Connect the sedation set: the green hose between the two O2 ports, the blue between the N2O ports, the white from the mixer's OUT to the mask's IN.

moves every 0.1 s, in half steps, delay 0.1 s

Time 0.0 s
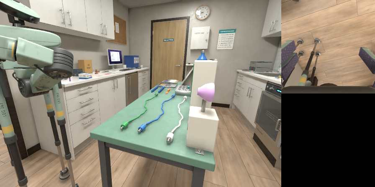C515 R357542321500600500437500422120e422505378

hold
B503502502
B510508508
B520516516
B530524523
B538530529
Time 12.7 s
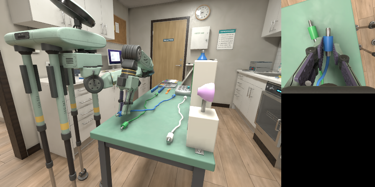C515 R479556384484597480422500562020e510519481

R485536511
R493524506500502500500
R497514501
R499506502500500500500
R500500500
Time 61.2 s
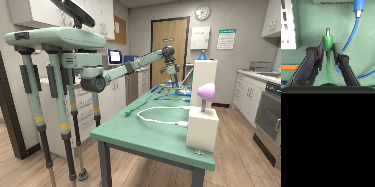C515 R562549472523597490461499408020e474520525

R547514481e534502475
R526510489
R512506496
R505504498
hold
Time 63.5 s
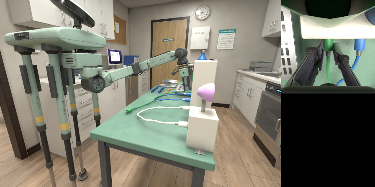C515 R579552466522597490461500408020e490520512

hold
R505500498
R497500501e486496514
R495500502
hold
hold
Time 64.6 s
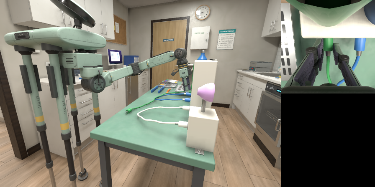C515 R579552466523597490461500408020e489520513

hold
hold
hold
hold
hold
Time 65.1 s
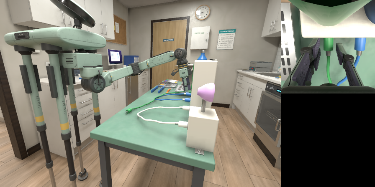C515 R579552466523597490461500408034e489520513

R497492501500500500504
R491484501500502500500
R477472497500508500500
R463460491500516500500
R443454480500526500500
R424456468500534500500e472486521
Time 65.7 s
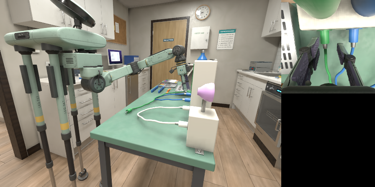C515 R573545465523597488453500412038e485517516

R409466453500544500500e468492524
R394476443499554502500e474502521
R389488434499558502500e481516518
R388496431499558502500e491518511
R387502429499556502500e494516508
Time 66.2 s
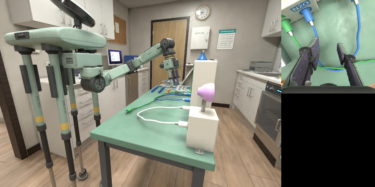C515 R550538453517597480423501436038e479517520

R389502429499556502500e487488505
R388504427498558504500e494484500
R389504429498558504500e509500493
R388504427498558504500e527510483
R389506429499556502500e533510477
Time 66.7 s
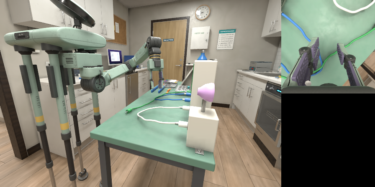C515 R520539434505597475401501483038e478517521

R394514432499556502500e540510471
R398524433499556502500e545510465
R415534445498548504500e543516464
R430542455498540504500e538524471
R451542471499530502500
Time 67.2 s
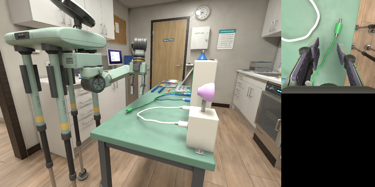C515 R493544417493597476405501532038e488520514

R471538481499520502500
R487528490499512502500
R497516497
R500508500
hold
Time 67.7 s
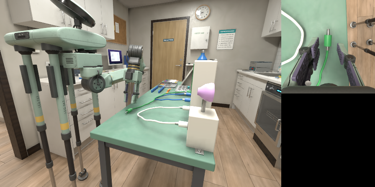C515 R486552412488597478412500547038e493525510

R500500500
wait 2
R500506500500502500500
R500514500
R500524500500504500500
R500532500500504500500e498516506
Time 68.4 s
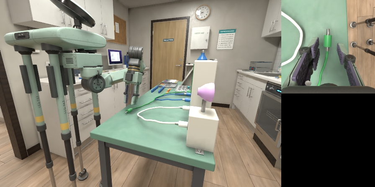C515 R486554412487597478412500548038e493526511

R501536498
R501534498500502500500
R500524500
R499514502
R502506501
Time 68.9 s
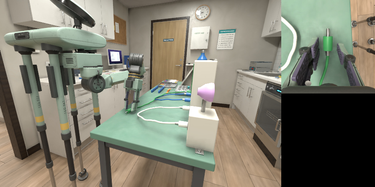C515 R486562412487597478414499550038e493531511

hold
R500500500
R500500500500500500462
hold
R500500500
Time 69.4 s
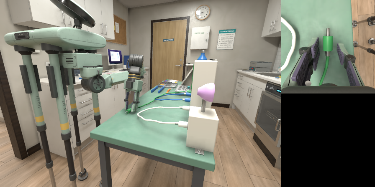C515 R486563412487597478414500550036e493532512

hold
hold
hold
hold
hold
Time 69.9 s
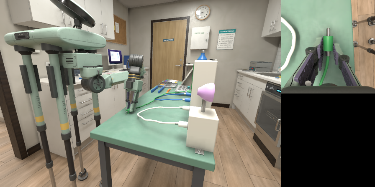C515 R486563412487597478414500550020e493532512

hold
hold
R502494501
R504488500500498500500
R511478500500490500500
R518470499500482500500
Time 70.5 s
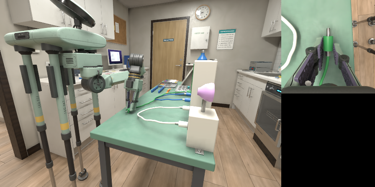C515 R486561412487597478413500549020e492530511

R529462499500474500500e491466505
R538458498500464500500e489460506
R548460499500454500500e486458507
R557464498500448500500e485454505
R565472499498444499500e481454503
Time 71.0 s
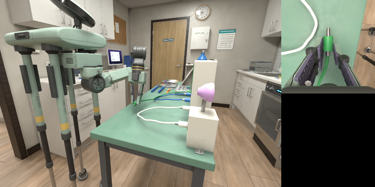C515 R495552412493597475403499524020e490522512

R568482498499442497500
R570488499501442498500
R574492499501440498500
R574496499500440500500e497460486
R572498500500442500500e496456483
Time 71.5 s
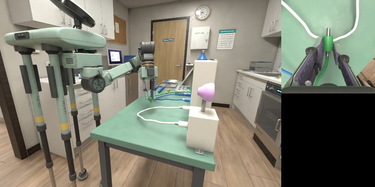C515 R513547411507597475405500470020e488511511

R572500498499442497500e511480479
R572504498499442497500e523500475
R571510495501444498500e523492471
R567510496501448498500e527498468
R559510494501456498500e533516468
